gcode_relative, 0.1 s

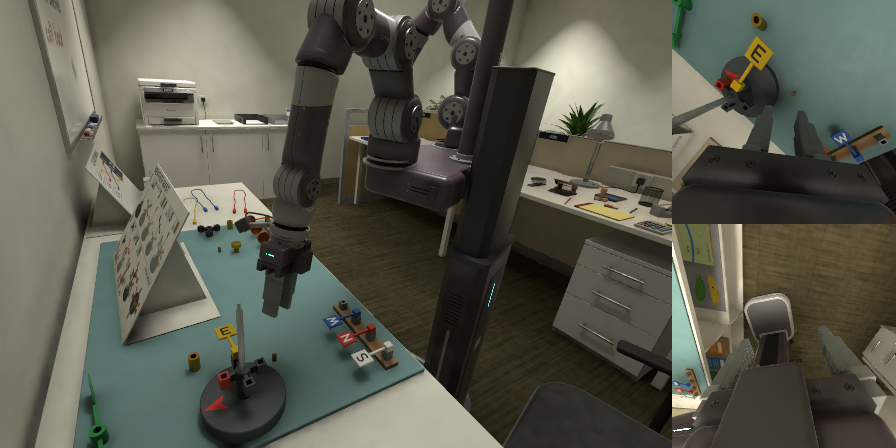R 304 -172 292, 0 0 -100, 0 -100 0, 94. L 34 566 142, -1 21 -98, 23 -95 -21, 32. Base. Camera -360 903 528, 58 -72 -39, -76 -65 6

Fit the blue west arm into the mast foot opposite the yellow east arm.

T1 G91 G1 X0.0 Y0.5 Z0.1
T2 G91 G1 X-7.3 Y-27.8 Z-4.4 A-2.5 B-1.2 C9.4 S36.8
